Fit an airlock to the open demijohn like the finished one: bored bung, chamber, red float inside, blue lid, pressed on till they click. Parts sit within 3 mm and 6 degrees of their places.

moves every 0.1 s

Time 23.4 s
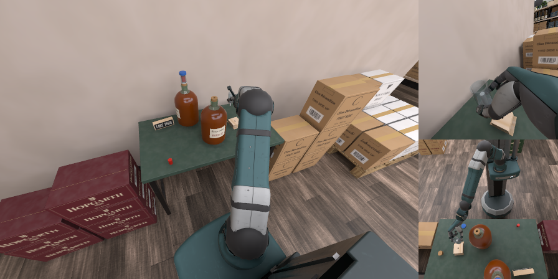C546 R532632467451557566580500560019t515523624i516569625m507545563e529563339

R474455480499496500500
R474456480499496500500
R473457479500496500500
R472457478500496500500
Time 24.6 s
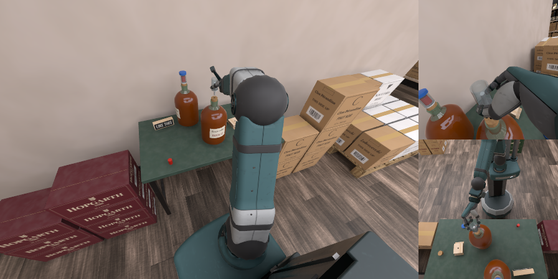C546 R506601446442557558571500570019t515523624i516569625m507545563e521541311

hold
hold
hold
R499500500500500500500
hold
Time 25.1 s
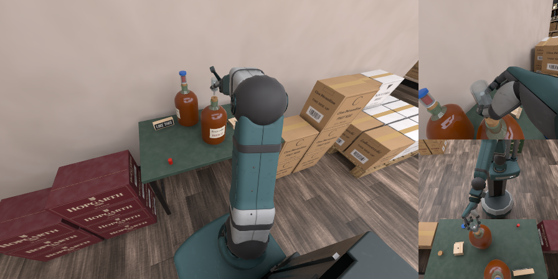C546 R506601446442557558571500571019t515523624i516569625m507545563e521542311

R499501500
Rt503519495
hold
hold
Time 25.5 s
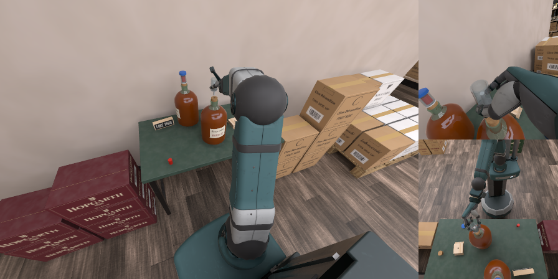C546 R506601446442557558571500571019t516523624i516569625m507545563e520542311

R500501500
R501503500
R501505500500501501500
R501505500
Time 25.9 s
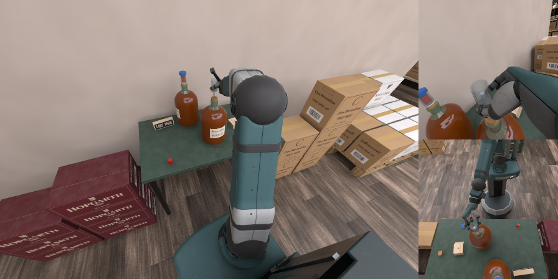C546 R506603446442557559571500570019t516523624i516569625m507545563e520542312

R501506500
R501506500
R501505500
R500505500
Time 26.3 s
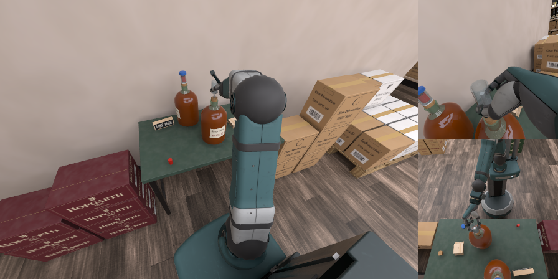C546 R506605446442557559571500570019t516523624i516569625m507545563e521542313

R500505500
R500506500
R500506500
R500505500
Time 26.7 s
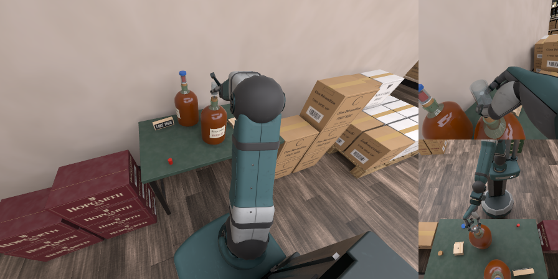C546 R506607446442556559571500570019t516523624i516569625m507545563e520543314

hold
hold
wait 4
R501500500
Rt501519495
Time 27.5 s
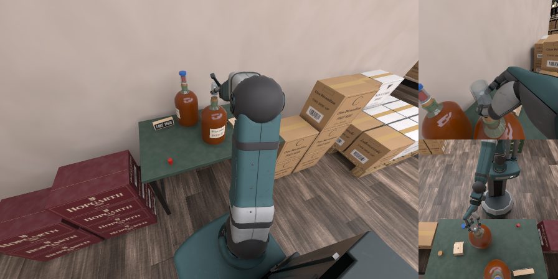C546 R507608446442557559571500570019t517523624i516569625m507545563e521543314

hold
hold
R500504500t501523493i503478493
R500508500t502534488i505467487
R500511500t502537485i505464484
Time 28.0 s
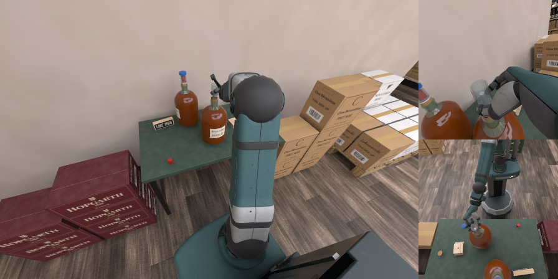C546 R507610446442557559571500570018t516523624i515568625m507545563e520543315

R500511500t503538485i506463484
R500510500
R500510500
R500512500
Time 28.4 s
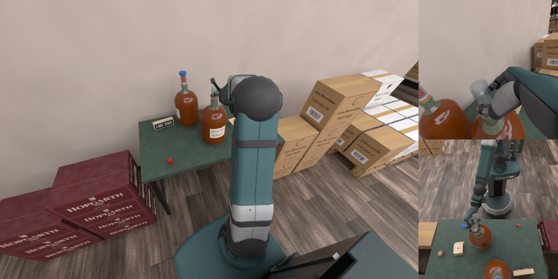C546 R506613446442556559571500570018t517523624i516568625m507545563e520544316

R500514500
R500514500
R500513501
R500509501
